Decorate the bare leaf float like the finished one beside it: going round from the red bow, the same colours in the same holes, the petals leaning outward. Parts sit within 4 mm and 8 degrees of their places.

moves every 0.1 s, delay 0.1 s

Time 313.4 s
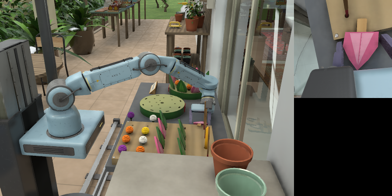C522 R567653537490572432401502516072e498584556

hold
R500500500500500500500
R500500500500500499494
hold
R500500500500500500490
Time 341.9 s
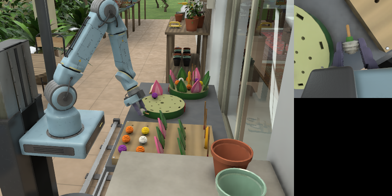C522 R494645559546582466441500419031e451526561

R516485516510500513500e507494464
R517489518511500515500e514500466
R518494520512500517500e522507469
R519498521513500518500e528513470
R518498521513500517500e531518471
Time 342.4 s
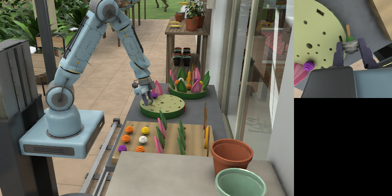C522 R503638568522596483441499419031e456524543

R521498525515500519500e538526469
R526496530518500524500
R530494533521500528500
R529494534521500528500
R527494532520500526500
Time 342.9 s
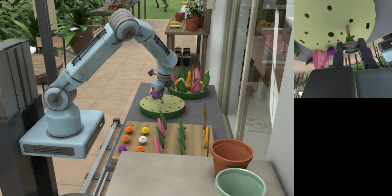C522 R515635584481597514441500419031e478541527

R526494530518500525500
R525497527517500523500
R523500526516500521500
R519504522513499518500
R511512514508499511500
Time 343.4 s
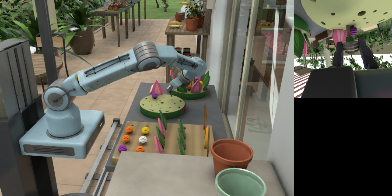C522 R530632599443569543441501419031e498572529

R505517507503500506500
R501511503
hold
R499501500500500500500
hold
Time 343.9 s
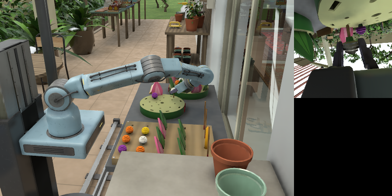C522 R533636604435559548441501419031e502584534

hold
R497504502498499501500
R495508504496498502500
R495510504496498501500
R497510502
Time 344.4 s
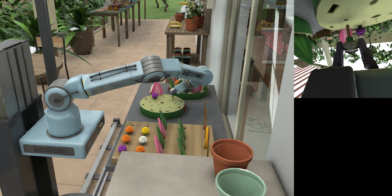C522 R532638604433559545442498418031e502585536

R499510500499500500500
R500512500
R500514499
R500512499500500500497
R500507500500499500496
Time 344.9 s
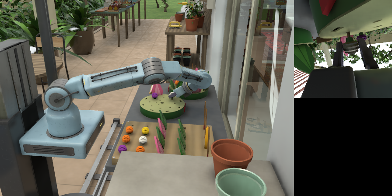C522 R531644605433560544443496418031e503588537

R500503500500499500509
R500501500500500500490
hold
R500501500500500500509
hold
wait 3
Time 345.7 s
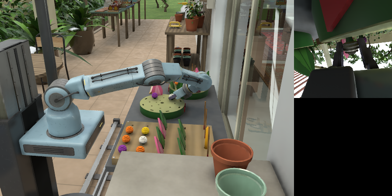C522 R531646605433560543443496418031e503589537

R500501500499500500510
hold
R500500500500500500500
R500499500
R501499501
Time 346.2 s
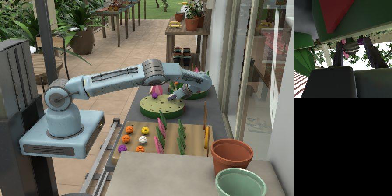C522 R531646605433560543443495418041e503589537

R502499502
R502500502
R501500501
hold
hold
R509491494
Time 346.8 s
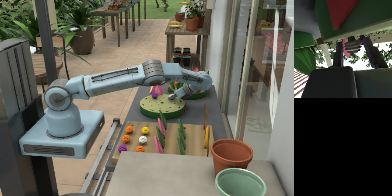C522 R532646605433560543443495418041e503590539

R516480488
R509468486499499498500
R497462485498498496500
R487472475496496493500e490459474
R481489463494494490500
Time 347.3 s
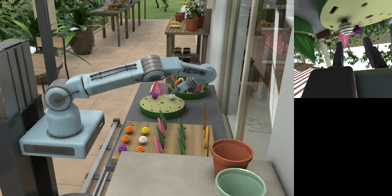C522 R535633600434563541444496417041e501582537

R477497455493493488500
R474498450493491486500
R472499445492490485500
R471499442492490483500e464451466
R470498441493490482500e459453467
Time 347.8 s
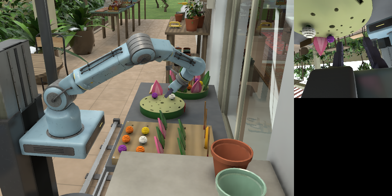C522 R522630575447581524456497410041e489556518

R470498441494490483500e455455472
R471498441494490483500e451457477
R471497442494490482500e448460481
R471498444495490482500e446464485
R472500446497491483500e447470489
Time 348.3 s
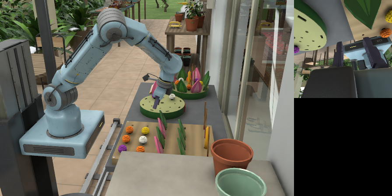C522 R506629542475597506473499404041e464532503

R476504451497492485500e454477492
R483511467498494489500
R490518481499496493500
R496522490
R498520496500499499500
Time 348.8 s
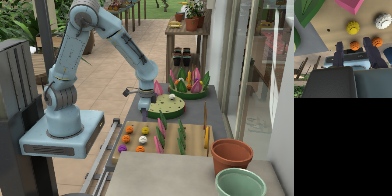C522 R495634520499600501485500401041e445523498

R500512499
hold
R500500500
hold
R500503500
R502513501499501500500
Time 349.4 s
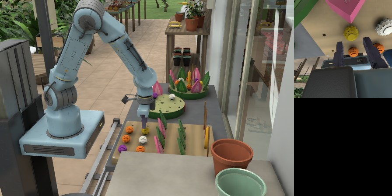C522 R495640519500600501486501401041e449525497

R503521500
R502522498
R499516496
R499508497
hold
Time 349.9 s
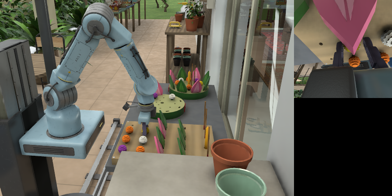C522 R495649518500600500486500401041e456529497

hold
R500500500500500500489
hold
hold
hold
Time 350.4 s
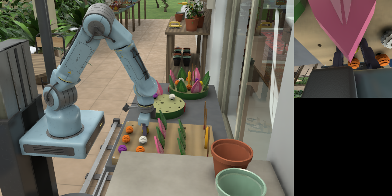C522 R495649518500600500485500401032e456529497

R500497500
R500490500
R500483500
R500481500
R500483500e487493498
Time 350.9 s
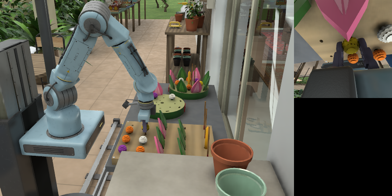C522 R495644518500600500485500401031e453527497

R500491500e493497497
hold
hold
hold
R501495510
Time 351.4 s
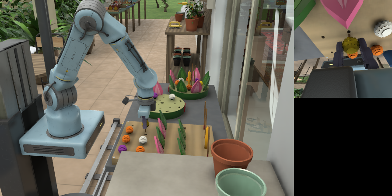C522 R495641518500600500485500401031e449525496

R502490522
R503491541499499499500
R505495556
R505498564e519503531
R505498565e520505531
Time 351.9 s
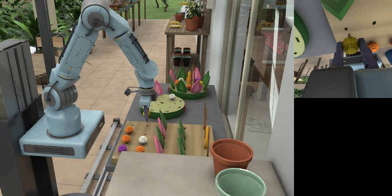C522 R497637538501600499486499401031e452524506

R505498565500500499500e520506534
R505497566e519507536
R505497565500500499500e519510536
R505498565e518512537
R505498565e517514538
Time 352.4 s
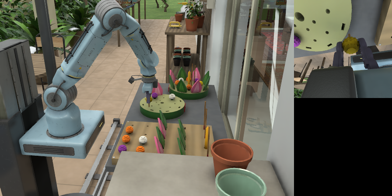C522 R500636574502600498486498401031e463527525

R505498560500500499500e515515537
R504503543
R502508525
R501506510500500500500
hold
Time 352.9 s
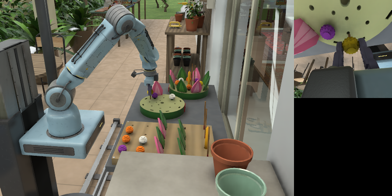C522 R501637598503600498486498401031e471534542

hold
hold
R498506499502500502500
R496511499503500504500
R498513499502500504500
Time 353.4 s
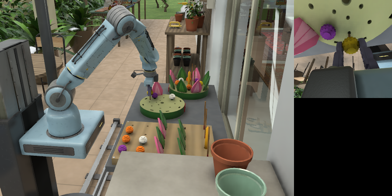C522 R501639598501600499486500401031e471535542

R499513500
R500515500
R500515500
R500509500
hold
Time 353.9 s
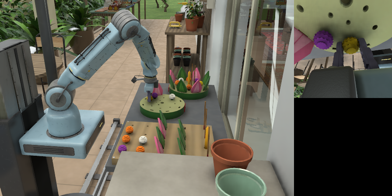C522 R500646598498600500486500401031e476540543

hold
R500500500500500500510
hold
hold
hold
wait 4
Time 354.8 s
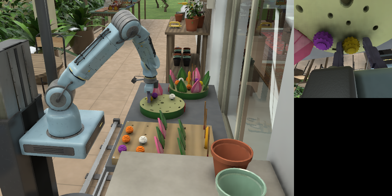C522 R500647598498600500486500401041e476540543

R500500501
R500499503
hold
R500499501
hold
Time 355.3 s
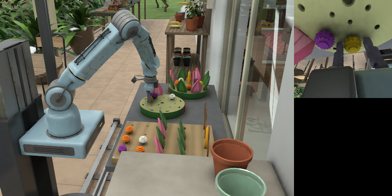C522 R500646599498600500486500401041e476540544

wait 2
R501486500
R500473498
R496470487e484482483
R492476473e482480475
R488487456e478479469
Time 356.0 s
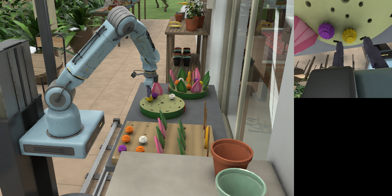C522 R500637597498600500486500401041e471535540

R484498444e476481467
R483503439e476483467
R482503438499500499500e474484467
R482503439e473486470
R482503439
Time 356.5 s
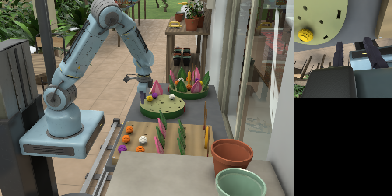C522 R492635567499600500486500401041e458524522

R482503438
R483504439500500500500
R483504441
R484503444
R488506461e489500481
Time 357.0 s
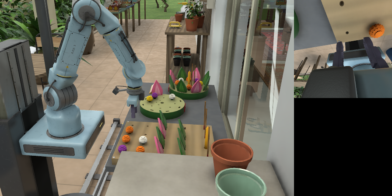C522 R482637533500600500486500401041e443519508

R493510477
R498507490
hold
hold
hold
